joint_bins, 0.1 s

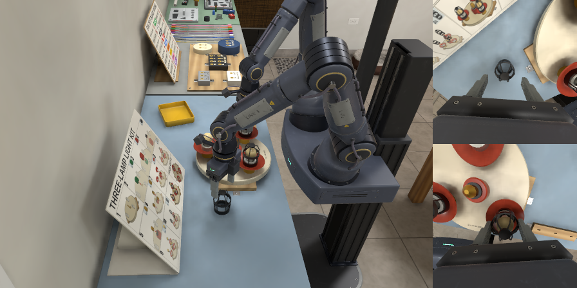R joints -61 31 -42 129 2 35 2, 316 -100 121, 0 0 -100, 30 -96 0, 57. L joints 2 30 5 111 -32 45 -14, 425 211 104, -1 0 -100, -64 -77 0, 74. Torso joints 524. Base. Camera 504 967 854, -6 -79 -61, -100 5 2

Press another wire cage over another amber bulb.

130 130 130 128 129 125 127 103 128 128 128 128 128 128 128 171 128 128 128 128
